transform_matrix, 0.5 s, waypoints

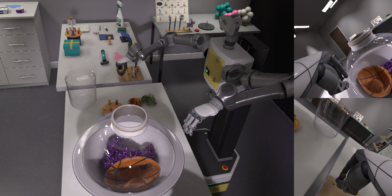R 656 -446 63, 4 0 -100, 100 -2 4, 2, tips 16 36 134, 17 61 135, 7 48 69, -11 45 61. L 505 551 397, 39 15 -91, -85 -31 -42, 8, tips 17 -38 134, 25 -62 136, 7 -63 135, -12 -64 131. Base. Camera 908 1290 1204, -21 -76 -62, -97 23 5
right matrix: 0.016 0.999 0.039 0.656 1.000 -0.016 0.002 -0.446 0.002 0.039 -0.999 0.063; gripper: 0.002; thumb: 0.016 0.036 0.134; index: 0.017 0.061 0.135; middle: 0.007 0.048 0.069; ring: -0.011 0.045 0.061
left matrix: 0.340 -0.854 0.395 0.505 -0.940 -0.307 0.147 0.551 -0.004 -0.421 -0.907 0.397; gripper: 0.008; thumb: 0.017 -0.038 0.134; index: 0.025 -0.062 0.136; middle: 0.007 -0.063 0.135; ring: -0.012 -0.064 0.131
base: 0.000 0.000 0.000

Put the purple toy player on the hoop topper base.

right matrix: -0.085 0.996 0.042 0.681 0.996 0.085 0.006 -0.366 0.002 0.042 -0.999 0.115; gripper: 0.000; thumb: 0.019 0.060 0.125; index: 0.022 0.038 0.125; middle: 0.007 0.048 0.068; ring: -0.011 0.046 0.060
left thumb: 0.016 -0.038 0.134; index: 0.025 -0.063 0.136
